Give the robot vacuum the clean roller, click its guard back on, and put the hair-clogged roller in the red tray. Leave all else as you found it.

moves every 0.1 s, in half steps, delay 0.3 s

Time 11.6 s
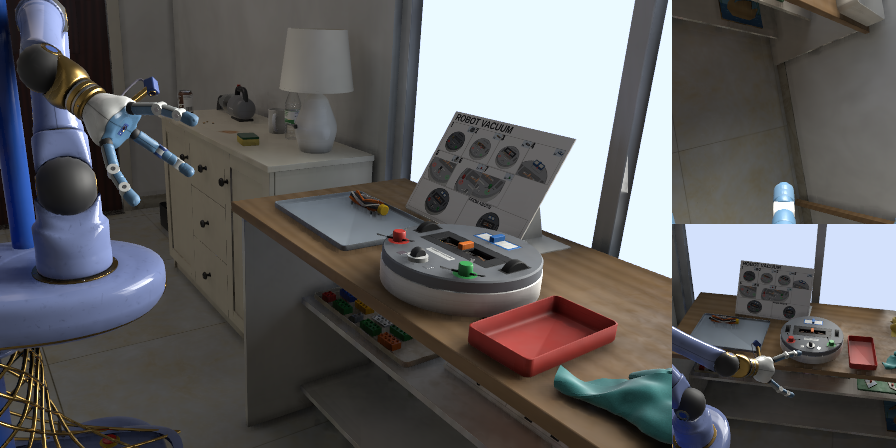C519 R437553476582550474493463407142t500418647i571541647m429541647e354505565

hold
B503499500
B509498500
B518496500
B527494500
B536492501
B542490501
B547489501
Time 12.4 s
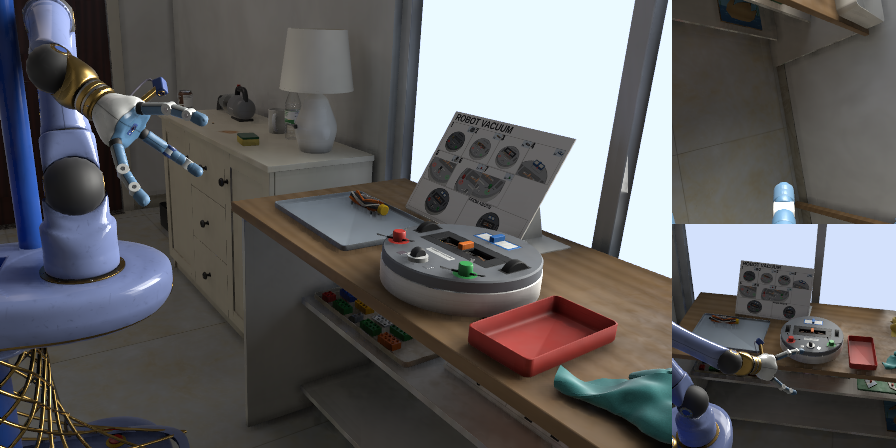C519 R442553476582550474493463407142t500418647i571541647m429541647e357505566

B550489501
B552488501
B551488500
B548489500
B543490501
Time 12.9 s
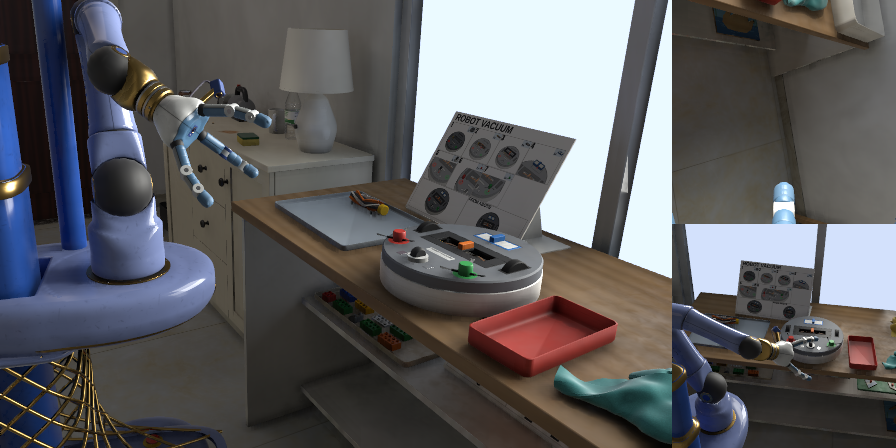C519 R466553478583550474493463407142t500418647i571541647m429541647e380505567

B537492501
B530493500
B521495500
B511497500
hold
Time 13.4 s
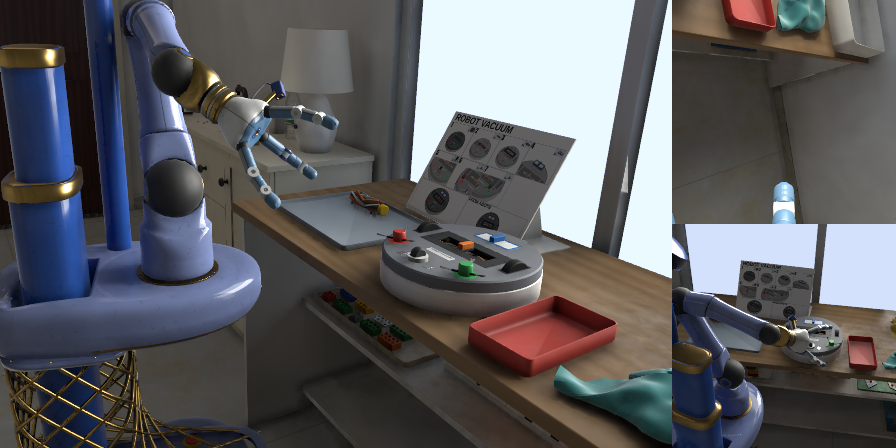C519 R491553479582550474493463407142t500418647i571541647m429541647e407505568

hold
hold
hold
R499500498498500501500
R499506496492496507500
R498516490483492517500
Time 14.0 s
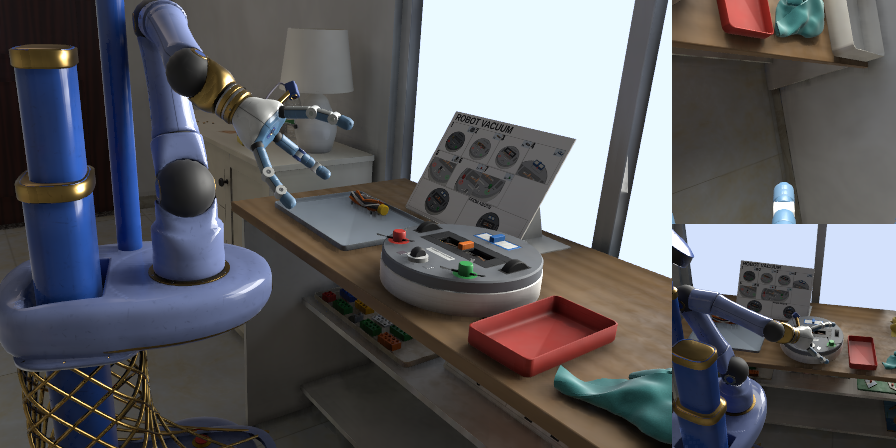C519 R494553479583550474493463407142t500418647i571541647m429541647e410505568

R496524480470486529500
R493528471458480540500e506488476
R493528460446472549500e505486470
R493524449434464558500e510486466
R507512446426452563500e514484458
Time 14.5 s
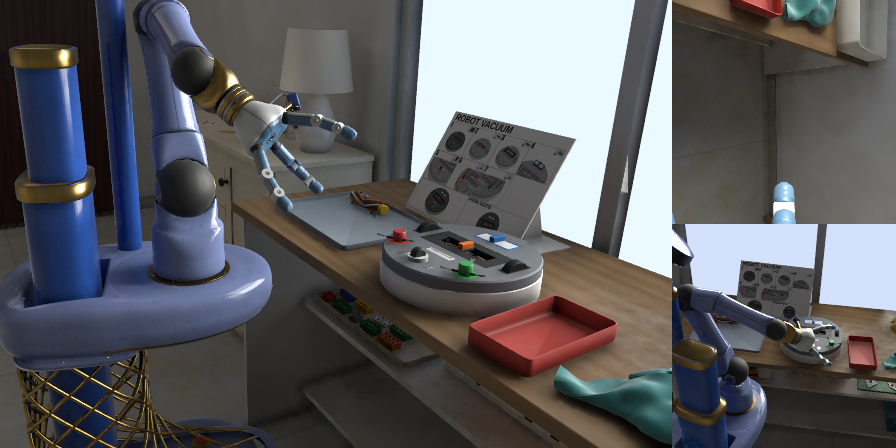C519 R492558475574560470511445417142t500418647i571541647m429541647e411504565

R552498473436438557500e514478441
R603494528466434539500e515476423
R630498580491436527500e520478419
R631500610502440523500e530482422
R622502626503442525500e543488429
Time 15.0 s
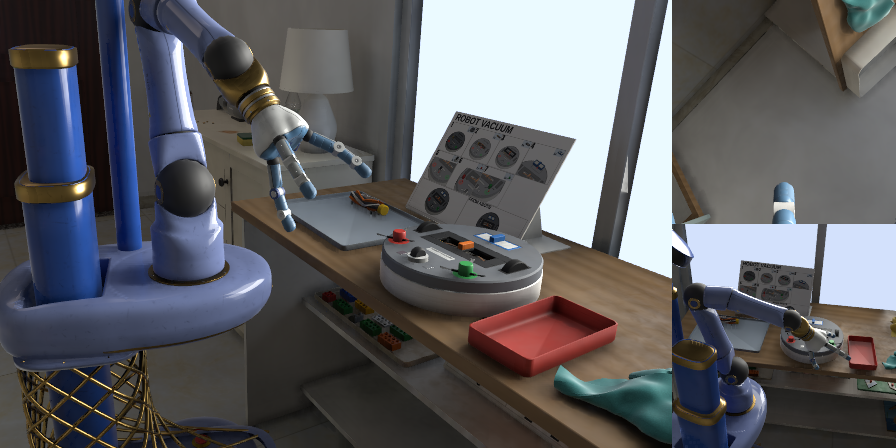C519 R498561467558573463565431467142t500418647i571541647m429541647e413500555

R613506636501442523500e556492440
R598508642498444522500e562494455
R582510644495448521500e565496468
R568510641493454520500
R551510632491460516500
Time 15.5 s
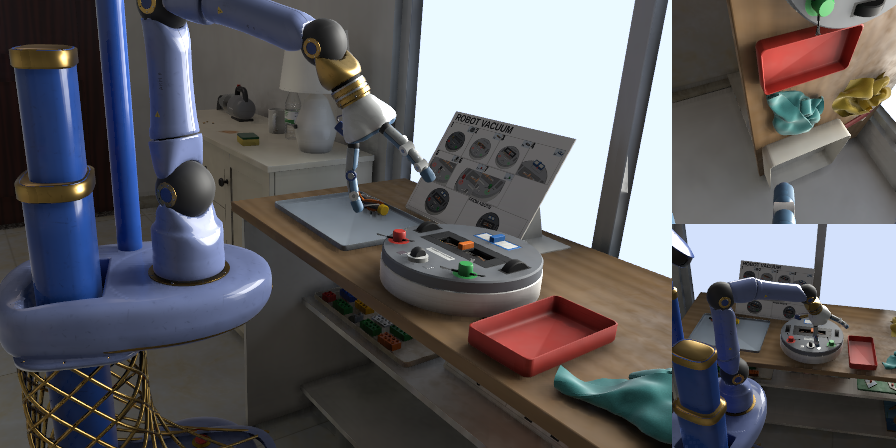C519 R532562501550586494586451513142t500418647i571541647m429541647e426495534

R537510618491464514500
R527508601492470512500
R519506583492478507500
R512504560495484504500
R506502536499490503500e513504512
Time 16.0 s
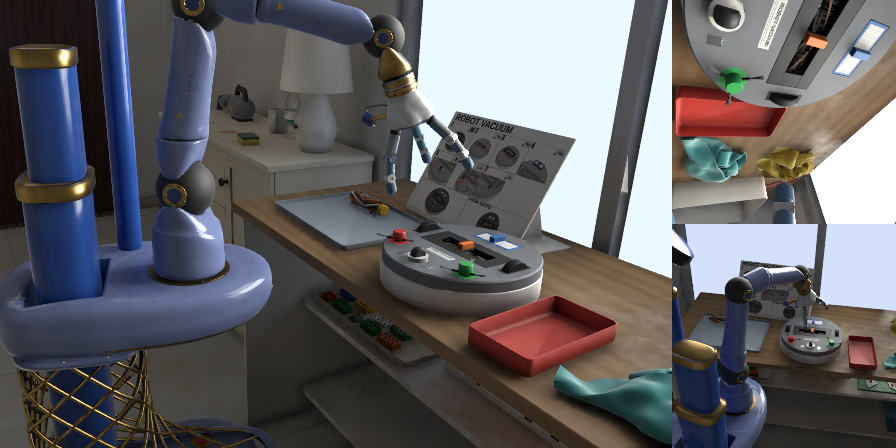C519 R544565531538593501583466544142t500418647i571541647m429541647e439496532

hold
R500500504500498500500
hold
hold
R514516497500500506500t500502500i498499500m502499500
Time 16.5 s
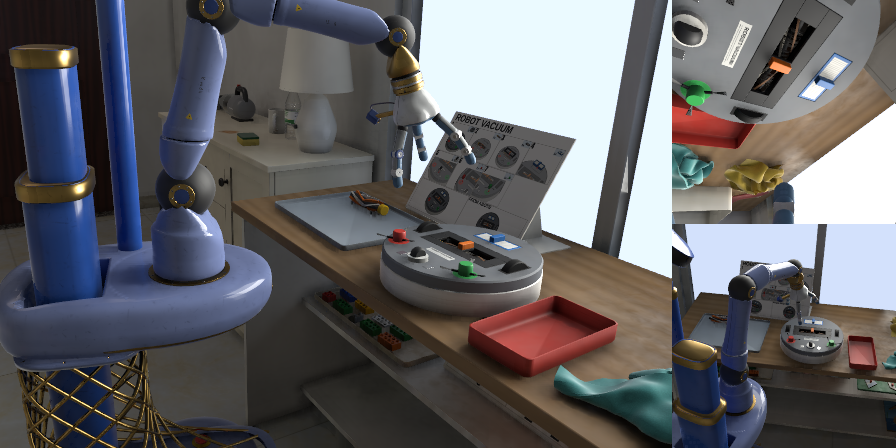C519 R546566542534594502579470553142t500418647i571541647m429541647e445497534

R528534495499500513500t500508500i493496500m507496500
R540550493499500520500t500512500i490494500m510494500
R545554493498500522500t500511500i490495500m510495500
R546558493499500524500t500508500i491495500m509495500
R548560492498500522500t500506500i491495500m509495500
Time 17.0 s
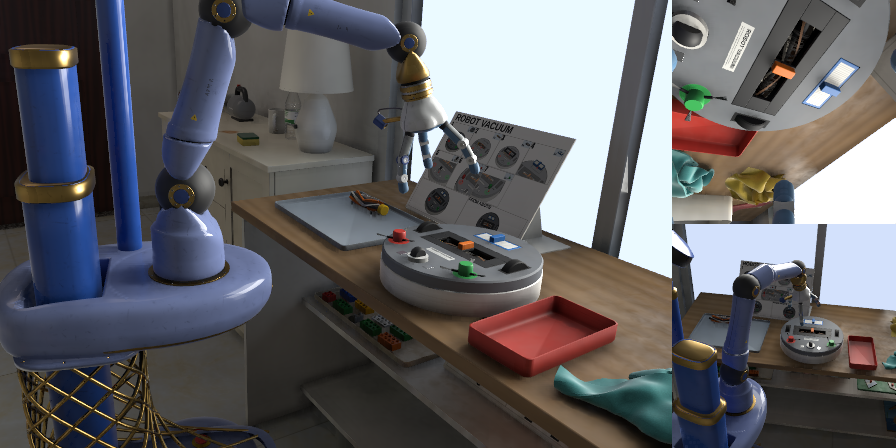C519 R550570541528596501581476553137t500423647i566538647m434538647e450498535

R544562492500500522500t500505500i491494500m509494500
R542564492499500520500t500505500i491494500m509495500
R532560494499500515500t500507500i491494500m509495500
R522554496499500509500t500508500i490495500m510495500
R512542498500500504500t500508500i490495500m510494500
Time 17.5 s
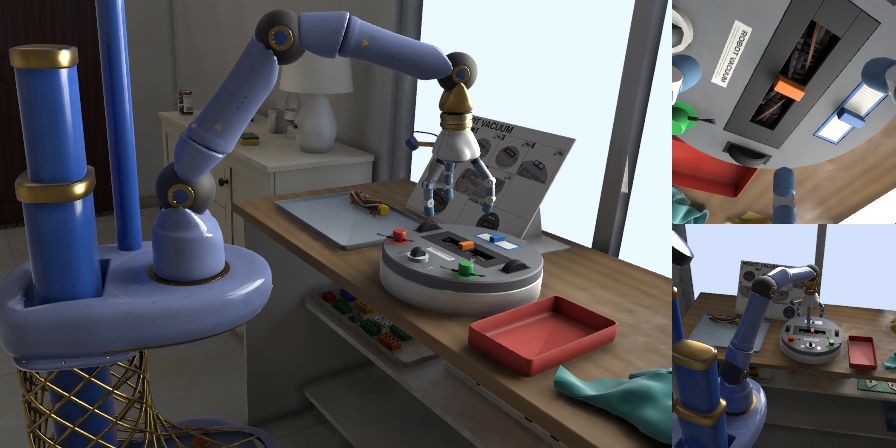C519 R561586539507600501584494554107t500436647i552530647m448530647e474509536

R504532499t500508500i490495500m510494500
R500516500t500508500i490494500m510494500
Rt500508500i489494500m511494500
R500500500t500509500i489493500m511494500
Rt500512500i490494500m510494500
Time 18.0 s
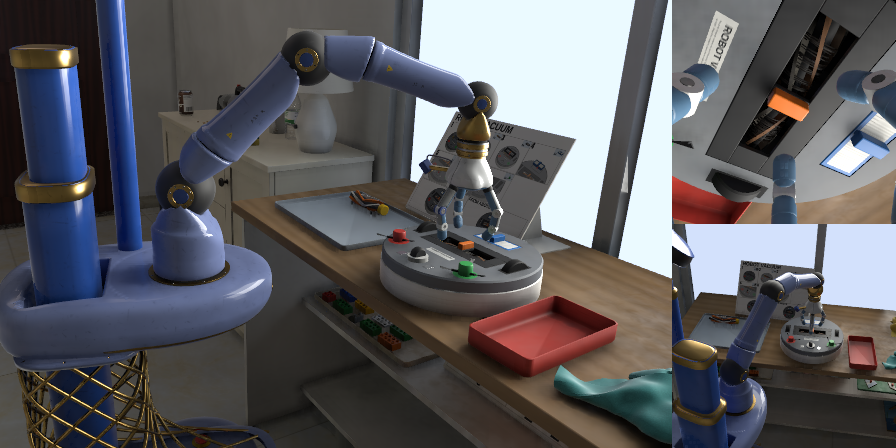C519 R565598538500600500584500554075t500449647i537521647m463521647e486518536

Rt500512500i495497500m505497500
Rt500513499i496498499m504498499
Rt500502499i496498499m504498499
Rt500508497i487492495m513492495
Rt500503500i500499500m500499500
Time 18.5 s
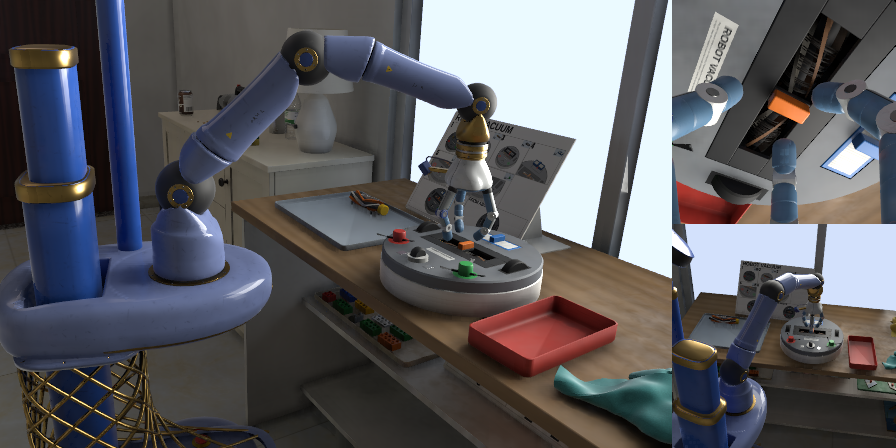C519 R565598538500600500584500554046t500465647i525514647m475515647e485518536

Ri503501501
R500502500t500502501i506504502
R503514501t500504499i496498498m504498498
R504526500500502500500t500510496i485492493m515492493
R503528501t500501500i498499500m502499500
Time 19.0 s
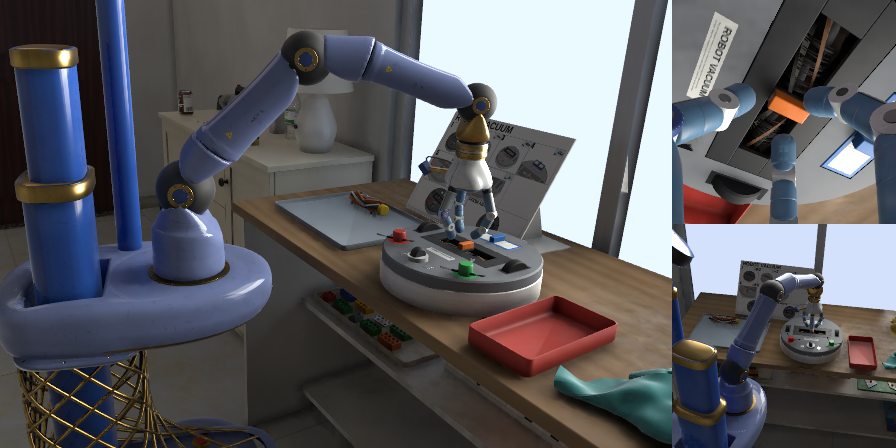C519 R565598538500600500584500554038t500471646i523513646m477513646e485518536

R500520500t500498502i506504503m494504503
Ri510506504
Rm487507506
Rm485509506
Rm483510507
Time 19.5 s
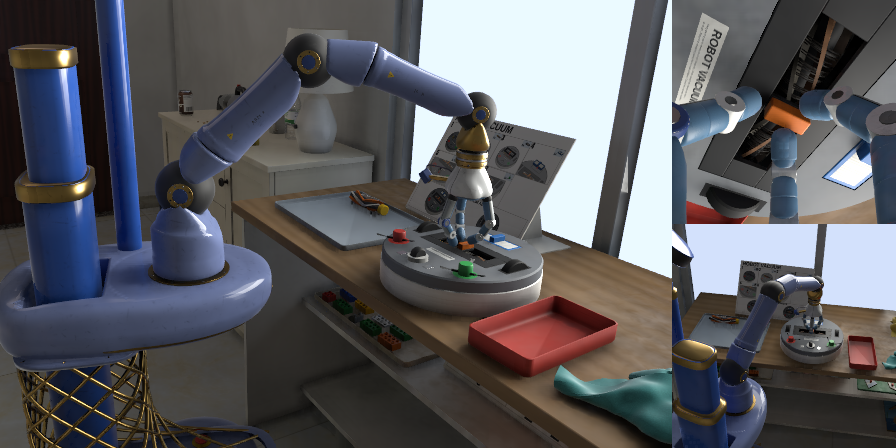C519 R565602538501600500585499553029t500473646i521512646m486508642e487519536

R502508499t500504500i497498500m492505506
R507502497t500506500i496498500m496503505
R509498495t500506500i496498500m497502505
R507498495t500506500i496497500m498502504
Rt500506500i496497500m499501503
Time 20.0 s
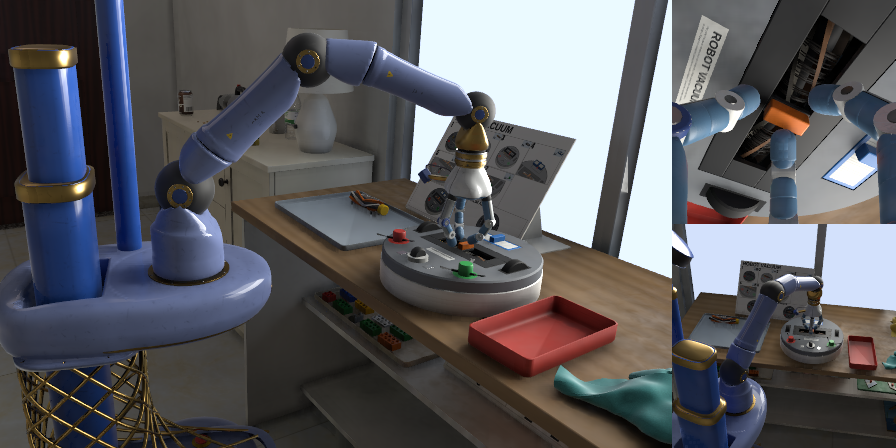C519 R565602538501600500585499553029t500475647i522513647m486508642e486519536

Rt500506500i496497500m504498500
R500498500t500506500i496498500m505497500
Rt500500499i496498500m505497500
Ri496498500m505497500
Rt500499499i495498500m505497500
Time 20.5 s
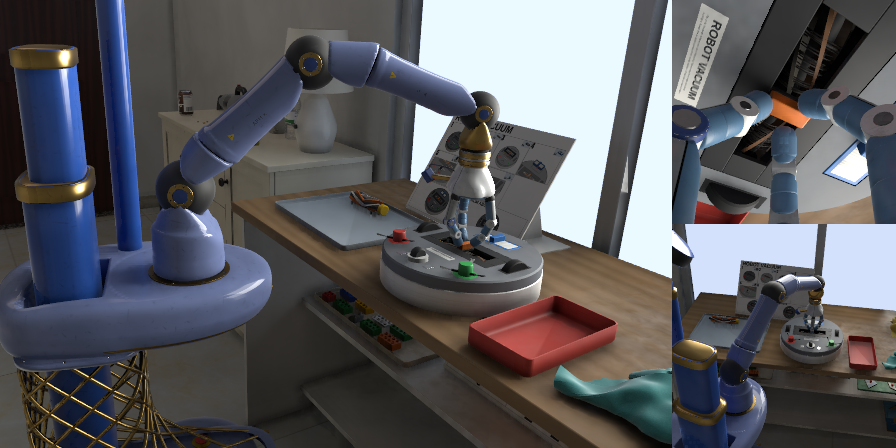C519 R566601537500600500585500553019t500483647i517509647m486508647e487519535

Ri495497500m505497500
Ri495497500m501500499
Ri495497500
Rt500501500i498499499m504498498
Rt500507497i491495494m513493494
